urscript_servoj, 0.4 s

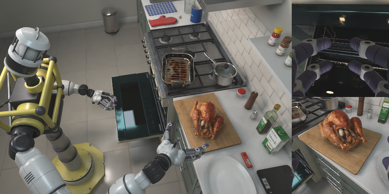R joints 62 50 -35 86 -85 58 -113, 949 -382 1149, 63 67 -38, 72 -70 -4, 202, tips 30 -117 234, 29 117 234, -29 116 235, -29 -117 235. L joints -42 20 7 119 -143 24 80, 442 458 468, 79 -17 -59, 10 98 -14, 39, tips 29 33 234, 29 -32 235, -29 -32 235, -29 32 235. Torso joints 569. Camera 694 -1031 2351, 3 63 -77, 100 -9 -3
servoj([1.0894, 0.8659, -0.6047, 1.5081, -1.4900, 1.0183, -1.9692]) # right
rq_move(0) # right
set_thumb([0.030, -0.117, 0.234]) # right
set_index([0.029, 0.117, 0.234]) # right
set_middle([-0.029, 0.116, 0.235]) # right
set_ring([-0.029, -0.117, 0.235]) # right
servoj([-0.7379, 0.3429, 0.1206, 2.0684, -2.4998, 0.4177, 1.3877]) # left
rq_move(205) # left
set_thumb([0.029, 0.033, 0.234]) # left
set_index([0.029, -0.032, 0.235]) # left
set_middle([-0.029, -0.032, 0.235]) # left
set_ring([-0.029, 0.032, 0.235]) # left
set_torso([0.569])

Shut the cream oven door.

servoj([1.0915, 0.8648, -0.6067, 1.5071, -1.4914, 1.0205, -1.9680]) # right
set_thumb([0.030, -0.117, 0.235]) # right
set_index([0.029, 0.117, 0.235]) # right
set_ring([-0.029, -0.116, 0.234]) # right
servoj([-0.8587, 0.2755, 0.0705, 1.9740, -2.4616, 0.1398, 1.2391]) # left
rq_move(204) # left
set_index([0.029, -0.033, 0.235]) # left
set_ring([-0.029, 0.033, 0.235]) # left
